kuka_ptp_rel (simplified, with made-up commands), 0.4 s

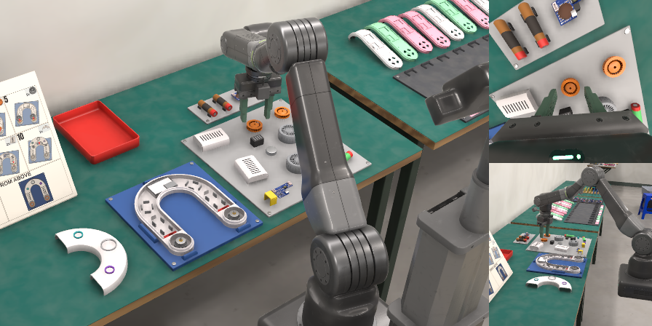R joints 17 54 57 0 69 2, 650 -254 40, 0 0 -100, -34 -94 0, 54. Torso joints 355. Base. Camera -643 893 1259, 59 -51 -62, -62 -78 6

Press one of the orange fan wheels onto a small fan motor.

PTP_REL {A1 -0.04, A2 1.52, A3 1.02, A4 0.00, A5 -2.55, A6 0.03}
